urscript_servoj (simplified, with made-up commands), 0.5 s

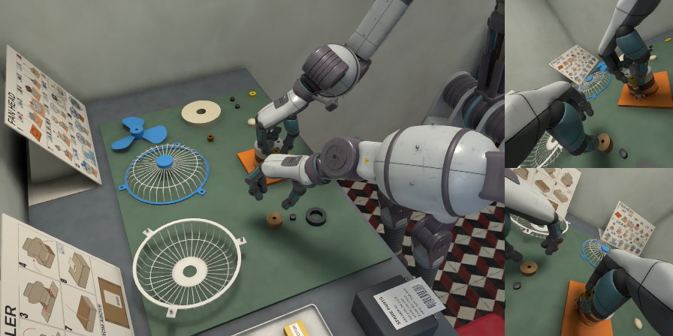R joints 26 18 -36 123 -7 -103 54, 557 -76 107, 0 1 -100, 94 -33 0, 8, tips 22 36 153, 24 76 155, 9 54 90. L joints 89 50 -109 110 35 -23 46, 632 72 103, 14 -16 -98, -65 73 -21, 44, tips 21 -26 153, 34 -90 154, 9 -90 154. Torso joints 550. Base. Camera 943 701 844, -28 -68 -68, -92 40 -2
right: servoj([0.4557, 0.3170, -0.6218, 2.1441, -0.1187, -1.7922, 0.9465])
right: rq_move(237)
right: set_thumb([0.022, 0.036, 0.153])
right: set_index([0.024, 0.076, 0.155])
right: set_middle([0.009, 0.054, 0.090])
left: servoj([1.5611, 0.8712, -1.9109, 1.9264, 0.6188, -0.3973, 0.7945])
left: rq_move(161)
left: set_thumb([0.021, -0.026, 0.153])
left: set_index([0.034, -0.090, 0.154])
left: set_middle([0.009, -0.090, 0.154])
set_torso([0.550])
set_base([0.000, 0.000, 0.0000])

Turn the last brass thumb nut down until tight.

right: servoj([0.4965, 0.5247, -0.6091, 2.1575, 0.3592, -1.4473, 0.5017])
right: rq_move(233)
right: set_thumb([0.021, 0.034, 0.153])
right: set_index([0.023, 0.075, 0.155])
right: set_middle([0.008, 0.055, 0.093])
left: servoj([1.5632, 0.8734, -1.9106, 1.9280, 0.6192, -0.3969, 0.7938])
set_base([0.000, 0.000, -0.0001])
